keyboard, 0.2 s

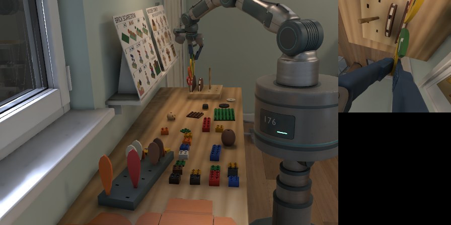R 124 374 2101, 7 94 34, -98 0 21, 5. Base. Camera 569, -1 31 95, 100 4 0

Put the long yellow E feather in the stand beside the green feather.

> f1 z10
